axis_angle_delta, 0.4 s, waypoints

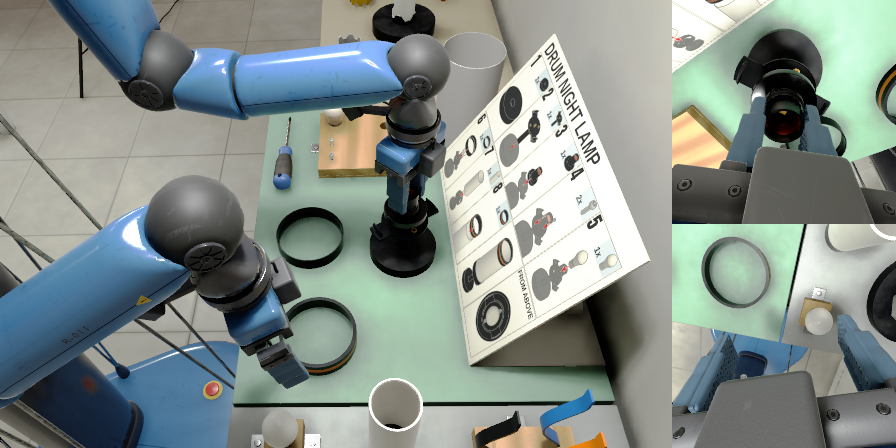R 383 -49 1003, 15 9 -98, 48 -87 0, 94. L 514 226 941, 0 0 -100, -56 -83 0, 33. Base. Camera 509 -318 1554, -12 61 -78, 99 13 -5

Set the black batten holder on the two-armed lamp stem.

right position: 0.0 0.0 0.0
left position: 0.0 0.0 -1.0; gripper: 0.1
